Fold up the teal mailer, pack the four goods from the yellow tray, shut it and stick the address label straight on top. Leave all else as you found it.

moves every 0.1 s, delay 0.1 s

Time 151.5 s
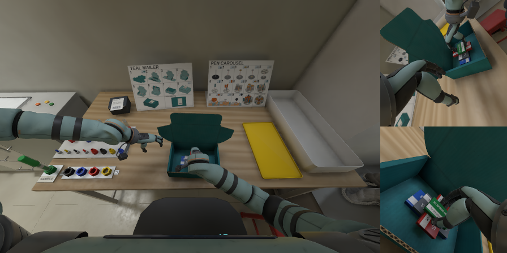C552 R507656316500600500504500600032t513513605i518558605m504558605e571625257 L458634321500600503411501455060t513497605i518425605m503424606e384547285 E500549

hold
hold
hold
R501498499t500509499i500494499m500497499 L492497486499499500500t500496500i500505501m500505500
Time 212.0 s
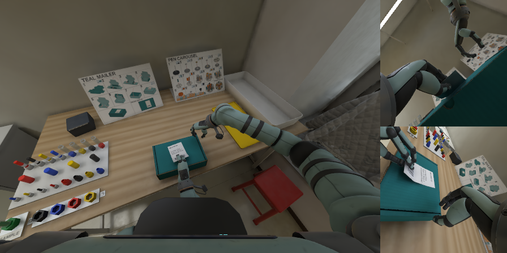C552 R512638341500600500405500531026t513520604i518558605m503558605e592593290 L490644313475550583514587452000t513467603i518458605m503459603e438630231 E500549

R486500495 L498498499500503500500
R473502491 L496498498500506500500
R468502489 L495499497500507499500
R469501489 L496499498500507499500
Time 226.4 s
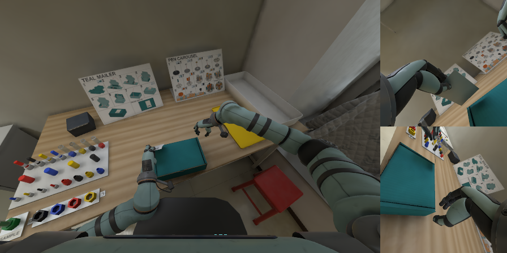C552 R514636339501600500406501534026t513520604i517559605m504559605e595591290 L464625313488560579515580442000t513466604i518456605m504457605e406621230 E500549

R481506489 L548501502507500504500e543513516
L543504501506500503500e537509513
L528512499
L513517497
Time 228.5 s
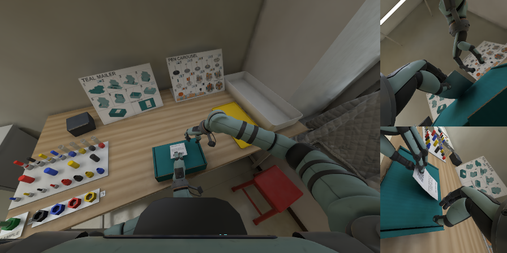C552 R505640334500600500406500534026t513520604i517559605m504559605e590595290 L489637312484550585510586451000t513466604i518456605m504457605e429629234 E500549

L501508494
L501508494
L501508494
hold
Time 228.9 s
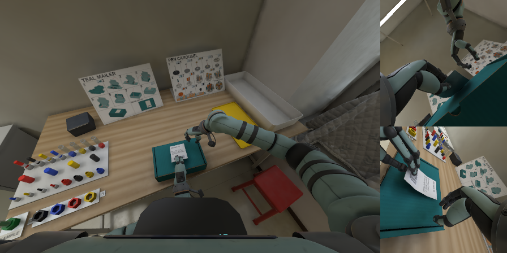C552 R505640334500600501406499534026t513520604i517559605m504559605e590595290 L489641309483550585510587451000t513466604i518456605m504457605e431629232 E500549

hold
L500499499
hold
R496499498
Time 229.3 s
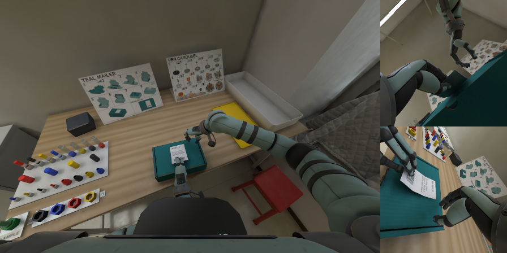C552 R505640334500600501406499534026t513520604i517559605m504559605e590595290 L489643309483550585510586451000t513466604i518456605m504457605e431629231 E500549

R478502493
R460506488
R455510487
R459512488
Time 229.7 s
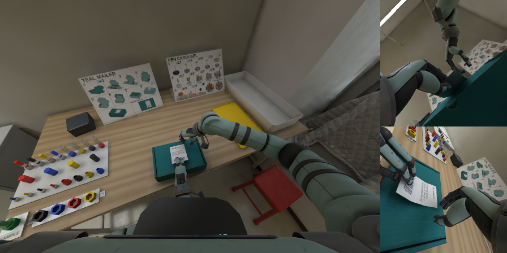C552 R495642331500600500406500534026t513520604i517559605m504559605e582597291 L489643309483550585510586451000t513466604i518456605m504457605e431629231 E500549

R476511492
R493509497
R500505498
hold
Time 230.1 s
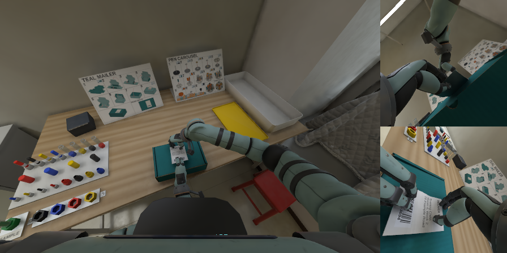C552 R485647329500600500406500535026t512520604i517558605m504559605e574601292 L490643309483550585510586451000t513466604i518457605m504457605e432629231 E500549

hold
Ri501500500m500499500
Rt501500500 Lt501493498i499504499m500503499
Lt500498499i500501499m500501499
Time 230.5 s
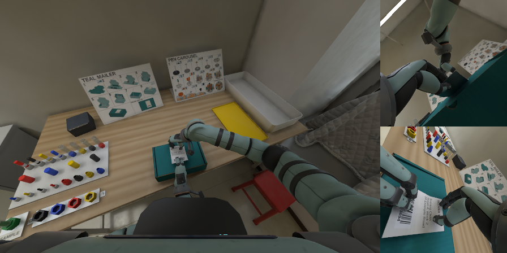C552 R484647329499600501406499535026t512520604i517558605m504559605e573601292 L489643309483550585510586451000t513466604i518457605m504457605e431629231 E500549

Lt500501500i500499500m500499500
Lt500501500i500498500
Ri500501501 Lt500502500i500498500m500498500
Lt500503500i500497500m500497500
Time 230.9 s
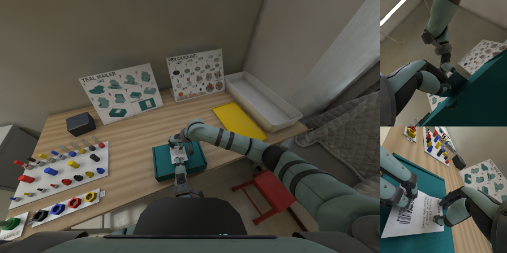C552 R484647329499600501406499535026t512520604i518558605m504559605e573601292 L489643309483550585510586451000t513467604i518456605m504456605e431629231 E500549

Lt500506500i500494500m500493500
Lt500511500i500491500m500490500
Lt500511500
Lt500509500
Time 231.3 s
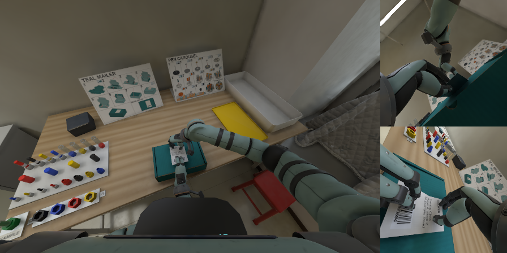C552 R484647329499600501406499535026t513520604i518558605m503559605e573601291 L489643309483550585510586451011t513473604i518450605m504449605e431629231 E500549

hold
R502502499
hold
Ri500502500 Lt499500500
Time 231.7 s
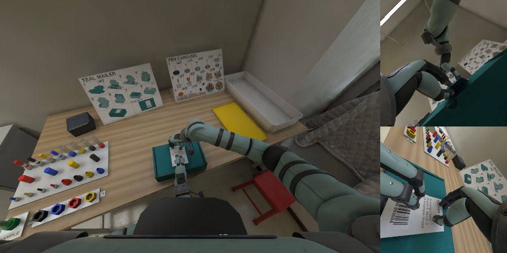C552 R484647328499600501406499535026t513520604i518558605m503559605e573601291 L489643309483550585510586451024t513481604i518446605m504445605e431629231 E500549

Lt499499500
Lt499498500e498500506
Lt499497500e494499519
Rt499500500 Le491497531
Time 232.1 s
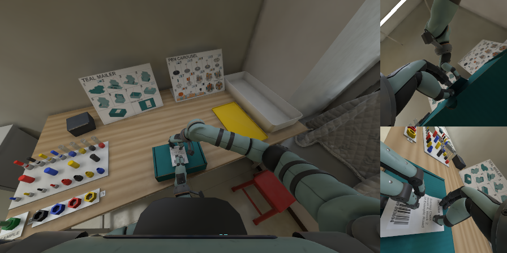C552 R484647329499600501406499534026t513520604i518559605m503559605e573601291 L489643309483550585510587451023t513480604i518445605m504445605e431629232 E500549

Lt500497500e491495536
Le494494535
L500499497e497495526
L502499492e501498509
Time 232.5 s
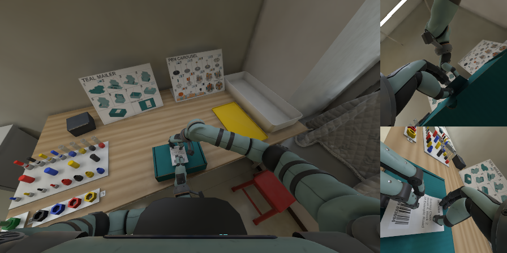C552 R484647328499600501406499535026t513520604i518559605m503559605e573601291 L489643309483550585510587451020t512477604i518445605m504445605e427627247 E500549

Ri500502501 L503498487
L504498485
Rt499499500 L504499486
L504499486
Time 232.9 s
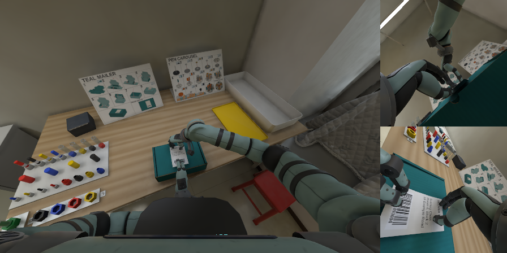C552 R484647329499600501406499534026t512520604i518558605m503559605e573601291 L491643303483550585510586451019t512477604i518445605m504445605e427627247 E500549

L503499489
Rt501500500 L501499494
hold
hold
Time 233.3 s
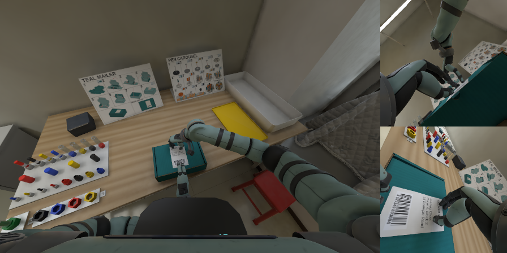C552 R484647329499600501406499534027t513520604i518558605m503559605e573601291 L492643300483550585510586451019t512477604i518445605m504445605e428628244 E500549

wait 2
R501497499 L481495496496502496500
R502492497 L462491492492505492500e452488498
R502492492 L456490495492505492500e447483500
R503495485i500499499 L456490500493503494500e452479500
